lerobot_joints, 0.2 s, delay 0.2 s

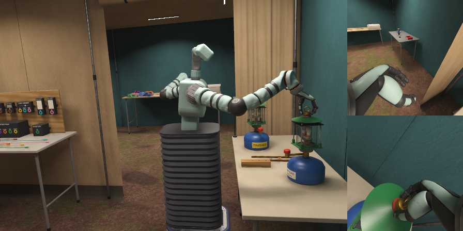R joints 61 57 -21 79 84 -104 57, 620 -374 359, -2 0 -100, 99 -13 -2, 31, tips 12 17 105, 18 61 106, 3 61 106. L joints -67 23 92 115 123 -86 74, -3 621 388, 65 -19 -74, -8 -98 19, 30, tips 13 -18 104, 18 -61 105, 3 -60 105. Torso joints 263. Base. Camera 198 -1804 638, -18 97 -18, 98 17 -7
{"right_j1.pos": 61.3, "right_j2.pos": 57.1, "right_j3.pos": -20.8, "right_j4.pos": 78.8, "right_j5.pos": 83.9, "right_j6.pos": -103.7, "right_j7.pos": 57.3, "right_grip.pos": 38, "right_thumb_x.pos": 12.4, "right_thumb_y.pos": 17.2, "right_thumb_z.pos": 105.1, "right_index_x.pos": 18.0, "right_index_y.pos": 60.6, "right_index_z.pos": 105.5, "right_middle_x.pos": 3.1, "right_middle_y.pos": 60.7, "right_middle_z.pos": 105.5, "left_j1.pos": -66.6, "left_j2.pos": 23.4, "left_j3.pos": 92.4, "left_j4.pos": 115.2, "left_j5.pos": 123.5, "left_j6.pos": -85.8, "left_j7.pos": 73.8, "left_grip.pos": 37, "left_thumb_x.pos": 12.8, "left_thumb_y.pos": -17.9, "left_thumb_z.pos": 104.3, "left_index_x.pos": 17.8, "left_index_y.pos": -60.7, "left_index_z.pos": 105.2, "left_middle_x.pos": 3.4, "left_middle_y.pos": -60.5, "left_middle_z.pos": 105.4, "t1.pos": 262.8, "forward.pos": 0.0, "left.pos": 0.0, "turn_left.pos": 0.0}

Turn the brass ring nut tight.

{"right_j1.pos": 65.4, "right_j2.pos": 53.6, "right_j3.pos": -13.3, "right_j4.pos": 58.4, "right_j5.pos": 108.3, "right_j6.pos": -106.4, "right_j7.pos": 0.4, "right_grip.pos": 39, "right_thumb_x.pos": 12.5, "right_thumb_y.pos": 17.0, "right_thumb_z.pos": 104.3, "right_index_x.pos": 18.0, "right_index_y.pos": 60.3, "right_index_z.pos": 105.5, "right_middle_x.pos": 3.2, "right_middle_y.pos": 61.1, "right_middle_z.pos": 105.5, "left_j1.pos": -66.6, "left_j2.pos": 23.4, "left_j3.pos": 92.3, "left_j4.pos": 115.2, "left_j5.pos": 123.4, "left_j6.pos": -85.8, "left_j7.pos": 73.8, "left_grip.pos": 38, "left_thumb_x.pos": 12.9, "left_thumb_y.pos": -17.7, "left_thumb_z.pos": 104.3, "left_index_x.pos": 17.7, "left_index_y.pos": -60.2, "left_index_z.pos": 105.2, "left_middle_x.pos": 3.5, "left_middle_y.pos": -61.0, "left_middle_z.pos": 105.4, "t1.pos": 262.8, "forward.pos": -0.1, "left.pos": 0.1, "turn_left.pos": 0.0}
